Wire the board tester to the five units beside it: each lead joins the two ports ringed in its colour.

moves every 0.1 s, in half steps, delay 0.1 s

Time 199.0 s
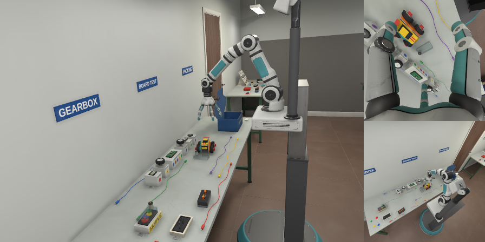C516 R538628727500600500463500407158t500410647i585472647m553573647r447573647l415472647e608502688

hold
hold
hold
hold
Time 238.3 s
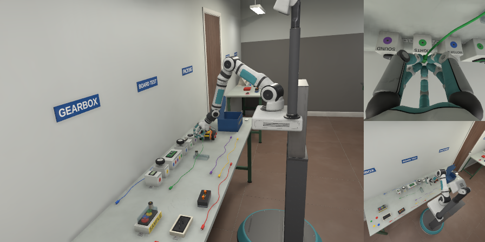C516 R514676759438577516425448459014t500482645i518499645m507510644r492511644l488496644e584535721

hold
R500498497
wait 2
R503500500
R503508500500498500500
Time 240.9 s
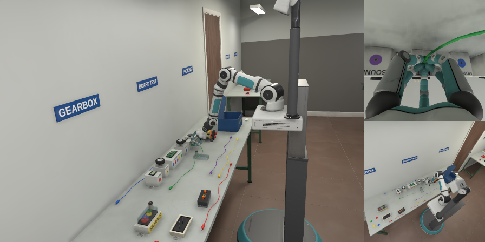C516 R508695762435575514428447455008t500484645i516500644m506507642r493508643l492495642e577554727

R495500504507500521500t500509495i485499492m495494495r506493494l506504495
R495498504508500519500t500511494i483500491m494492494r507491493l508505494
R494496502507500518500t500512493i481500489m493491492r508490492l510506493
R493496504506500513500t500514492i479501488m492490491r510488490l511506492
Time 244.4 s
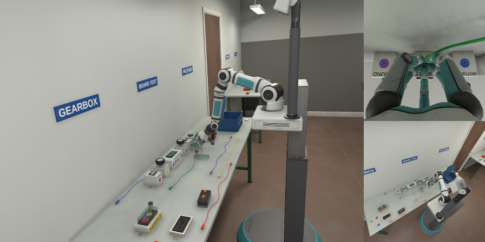C516 R510696761434571525426442466007t500487646i514497646m507509645r494509645l490496644e575555726

Rt500510495i485504492m493490493r507490493l510504494
Rt500511494i483504490m492489492r508489491l511505493
R498500501t500512493i481505489m491488490r509487490l512505492
R494500502
R490498503
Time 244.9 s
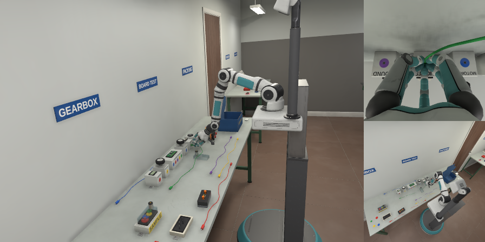C516 R510696761434571525426442466005t500488646i513500646m507508645r495507644l493496643e575555726

R487494506
R485492507t500510494i485501491m492491493r507491493l508506494
Rt500506497i490500495m496496497r503496497l502504498
hold
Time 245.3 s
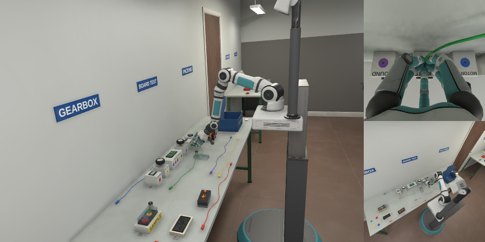C516 R510696761434571524425443466004t500488646i514499646m506507644r495506644l494495643e575555726

Rt500508496i488501494m495494496r504495496l504505497
Rt500509495i487502493m494493495r505493495l505505496
R491496505t500510494i486502492m493492494r506492494l506505495
R498498504t500511494i484502491r507491493l507506494
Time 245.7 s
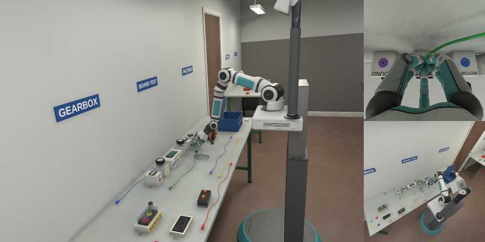C516 R510696761435572524425443466005t500487646i514498646m506507644r494507644l493495643e575555726

Rt500511494i483503491m492491493l508506494
R491496505t500512494i482503490m492489492r508490492l509506494
R485492507t500512493i482503489r509489491l510506493
R479488509
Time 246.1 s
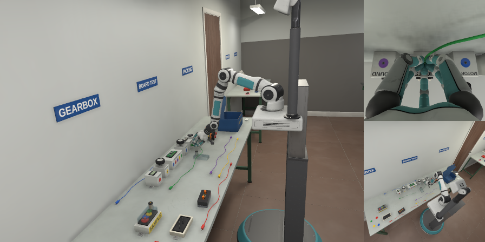C516 R510696761434572524425443466004t500487646i514498646m506507644r495506644l494495643e575555726

R475488510
R476490512
R482494510
R484494508
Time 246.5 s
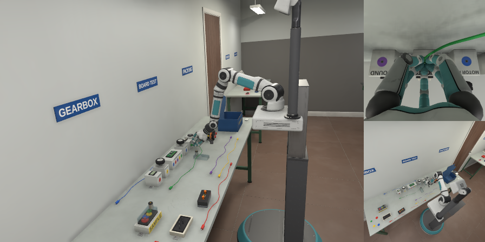C516 R508696762435572524425443466004t500487646i514498646m506506644r495506644l494495643e575554725

R485494507
hold
hold
R495494504t500511493i484503490m493492493r507492493l507505494
R503494500t500502497i495500496m499501498r500501498l497502499
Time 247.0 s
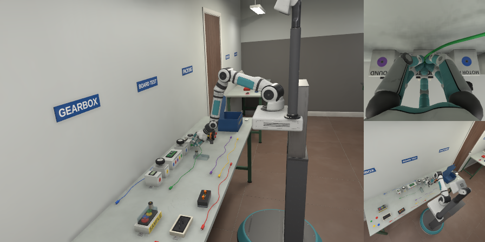C516 R508696762435572524425443466004t500486646i514497646m506506644r495506644l494495643e575554725

R503494500t500491500i507496500m507511502r493511502l486498503
R504492499t500488501i511495501m509514503r490514503l482497505
R509490498t500488501i511494501l485497504
R512488495t500494501i507497501
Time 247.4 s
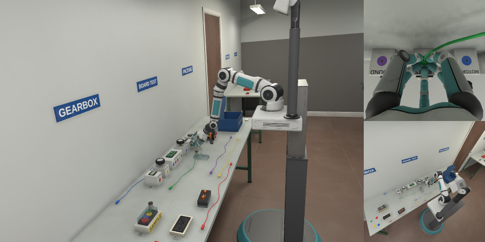C516 R509695762434571525426443466028t500477647i521494646m513517646r488517646l480494646e575553725

R512486495t500499499i502499500
R509480498t500501500
R510468497
R512454490
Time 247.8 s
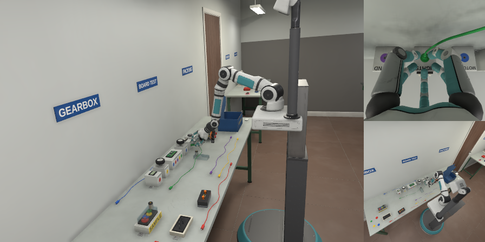C516 R511691761434571525426442466036t500474647i525492646m515521647r485521647l475492647e577549725

R514436473500498500500
R510426453500492500500
R500440430500486500500
R486464413500482500500
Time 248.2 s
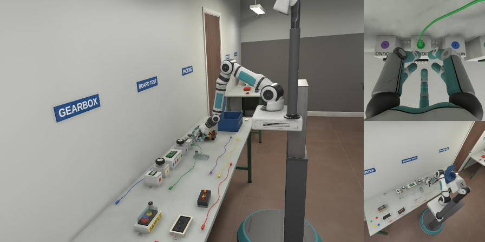C516 R513677754433571522427443463036t500474647i525492646m515521647r484521647l475492647e580535718

R475484404499478498500
R471492402499474498500
R472496404499470498500
R472498404499468498500
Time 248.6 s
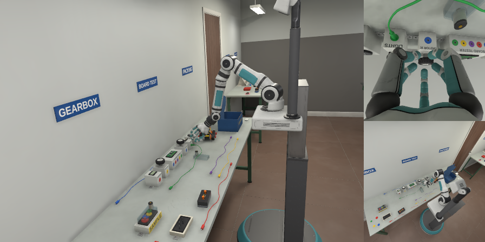C516 R507674732431572510434443450036t500474647i525492646m515521647r484521647l475492647e576532708

R471498405500468497500
R471498405502466499500
R471498405499464498500
R471498405499464498500
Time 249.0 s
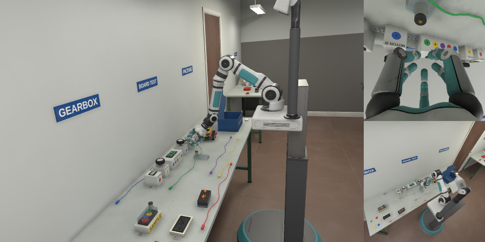C516 R500674710432573493448445435036t500474647i525492646m515521647r484521647l475492647e572532700

R471496405499464498500
R471496405499464498500
R470498408500464497500
R472498406502464499500
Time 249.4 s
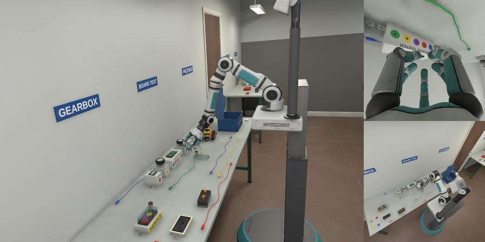C516 R493674688438574475466445423036t500474647i525492646m515521647r484521647l475492647e568533691

R471498405500464500500
R471496405499464498500
R471496405500466497500
R471498405502468499500
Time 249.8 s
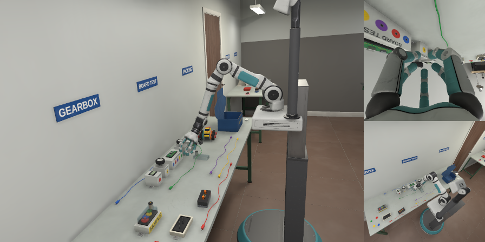C516 R486674666448575459488446416036t500474647i525492646m515521647r484521647l475492647e564536682

R469498403500470500500
R469496403500470500500
R471496405500474500500
R472496409500478500500
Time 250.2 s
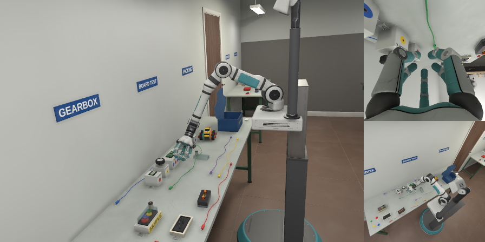C516 R479674643459576450507447415036t500474647i525492646m515521647r484521647l475492647e560541672

R478496423500482500500
R482496437500486500500
R489496455500492500500
R493496472500496500500
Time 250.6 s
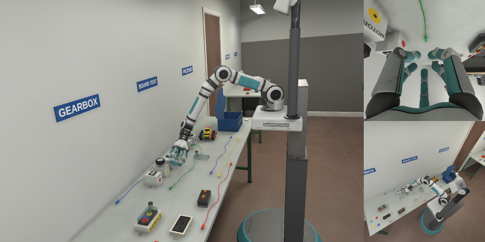C516 R474674627466577445517448416036t500474647i525492646m515521647r484521647l475492647e558545665

R497496487
hold
hold
R504498502
R503500500
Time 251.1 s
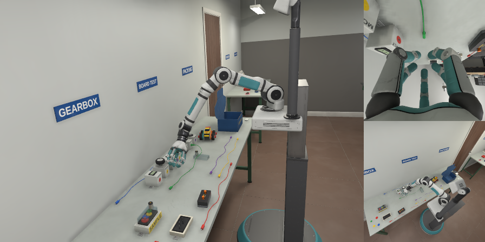C516 R473674624467577445518448417036t500474647i525492646m515521647r484521647l475492647e558546664

R498508494
R493518485500498500500
R486536473
R479552463
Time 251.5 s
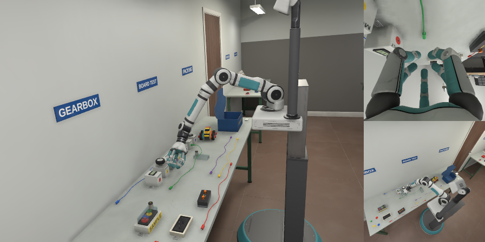C516 R472677622468577445519448417036t500474647i525492646m515521647r484521647l475492647e556552662

R476566455498498501500
R475570454
R482562466
R489548480
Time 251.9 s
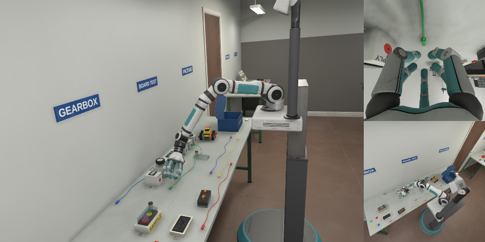C516 R466692612468576444520447417036t500474647i525492646m515521647r484521647l475492647e552569657

R495536491
R499526496
R502516499
R503510500501500502500
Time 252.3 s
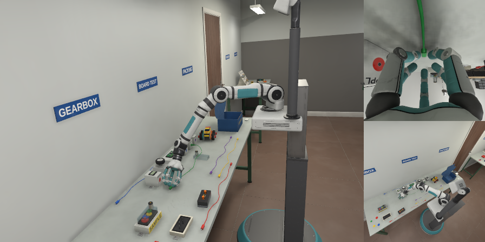C516 R464700610468576444520447417036t500474647i525492646m515521647r484521647l475492647e551576656

hold
hold
Rt500499500
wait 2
Rt500498500
hold
R503498503t500498501
hold
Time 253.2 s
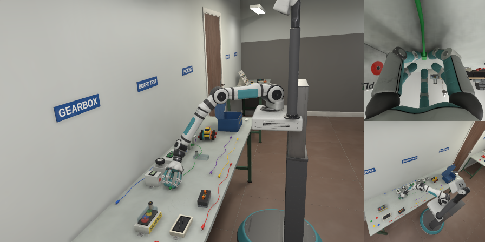C516 R465701609468577444520448417036t500474646i525492646m515521647r484521647l475492647e551576656

hold
hold
R504500502t500502501i497501500m498497500r503497500l504501500
R505504503t500506500i494502500m496494500r505494500l507502500
R505504503t500509500i491503500m494492500l510503500
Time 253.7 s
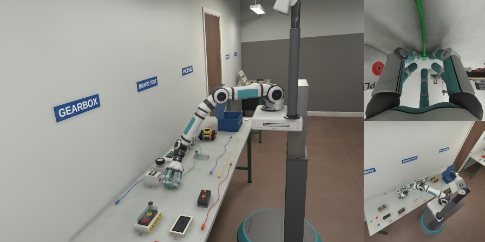C516 R465702610468577444520448417030t500478646i522493646m514519647r487519647l478493647e551577656

R505504503t500502501i499500501m497495500r503495500l505501500
R504504502i499499500m498497499r502497499l503501499
R504504502t500502498i494499497m497496497r503495497l504501497
Rt500505496i489500494m494492494r506492494l509503494
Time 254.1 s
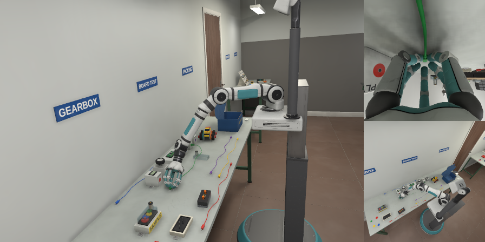C516 R465702611468576444520448417018t500483646i520497646m510513646r490513646l484495646e551577657

Rt500507496i485500493m493491493r507490493l511504493
Ri487499494r505493495
Ri488497495l505502497
Ri489499495m497497498
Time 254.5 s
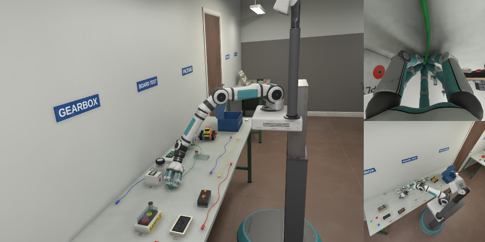C516 R465703611468577444520448417007t500485644i518499645m506507642r494508642l491496642e551577657

hold
R504490502
R504480505
R505466509t500504498i491497496m498499499r502498499l502502499
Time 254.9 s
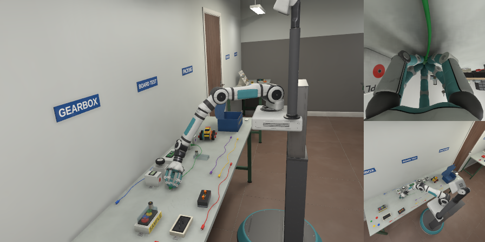C516 R465701611468577444520448417007t500485644i517500645m506507642r494508642l491496642e551576657

R505452512t500501499i495496498m500502501r499501501l498501501
R508432516500504500500t500501500i496496499m501503502r499502501l497501502
R510414525500508500500t500501500
R516412541500516500500i494497498
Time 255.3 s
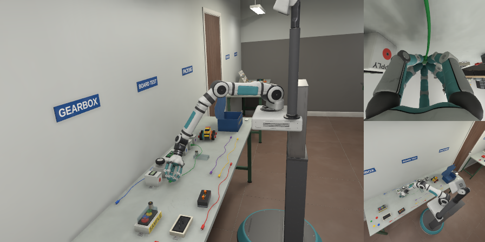C516 R466687615466576445517448416012t500483646i518499645m507509644r492510644l489496643e554561659

R523422559500524500500t500503498i493498497m499499499r501498499l501501499
R527444576500528500500t500505498i492498497m498498498r502497498l503501498
R529468585499532498500t500506497i491499496m497497497r503496497l504502497
R530488587499534498500i490499496m497497498r503496497l504502498
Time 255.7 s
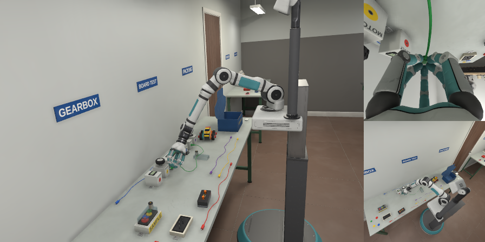C516 R471675631455576454499448415010t500484645i517499645m507508643r493509643l490496642e559544665

R530496584500536500500t500506496i489498495m497496497r503495497l504502497
R531500581500536500500t500506497l504502498
R529500580500536500500t500506497i489498495r504495497
R527500576500536500500m497497498
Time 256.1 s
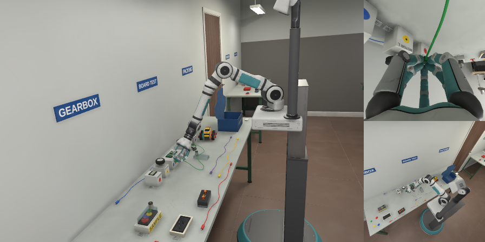C516 R477675649444576467476447419008t500484645i517500644m506507642r494508642l492496642e562538670

R526500575503536500500r503496497l503503498
R527500576503536500500
R527498576500536500500
R527500576500536500500
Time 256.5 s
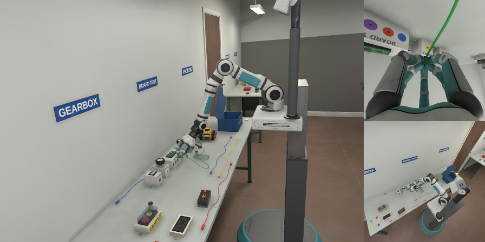C516 R482675667438576484455448428007t500484645i517500644m506507642r494508642l492496642e564535675

R527500579500536500500
R528500584500536500500
R530500589500536500500
R530500592500534500500
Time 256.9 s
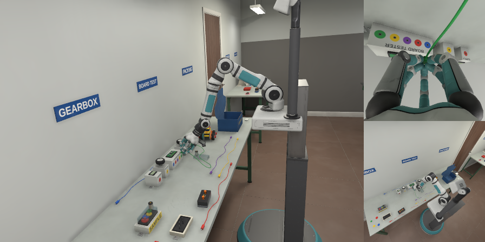C516 R488676686436577501437448443007t500484645i517500644m506507642r494508642l492496642e566533680

R530500592501530502500
R525500578501524502500
R521500560500518500500
R516498544502512499500
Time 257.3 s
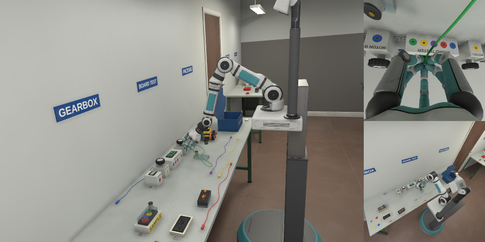C516 R493676703437576513427447456007t500484645i517500644m506507642r494508642l492496642e567533687

R511498529502506499500
R507498515500504500500
hold
hold
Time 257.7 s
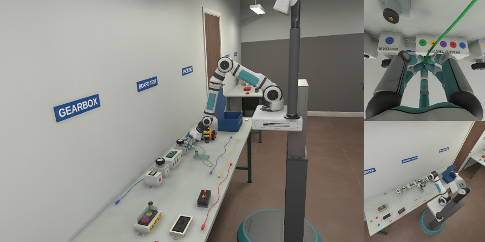C516 R495676707438577516426448458007t500484645i517500644m506507642r494508642l492496642e568533689

hold
R501506502504500499500
R498516501509500495500
R496524498516500492500
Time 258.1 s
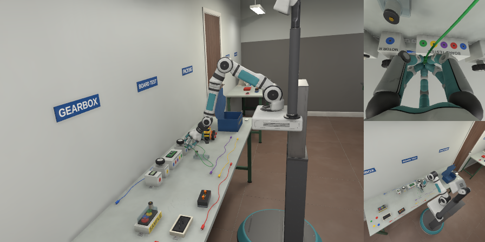C516 R494678707439577518425451457007t500484645i517500644m506507642r494508642l492496642e567534688

R496530498523502487500
R495532497526502484500
R495532497528502484500
R496534498530502483500
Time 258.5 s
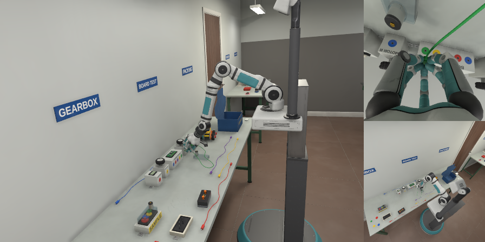C516 R492686707448578534420468450007t500484645i517500644m506507642r494508642l492496642e561541681

R494538499527504483500
R491536502520504486500
R490534503511502491500
R488522507505500496500
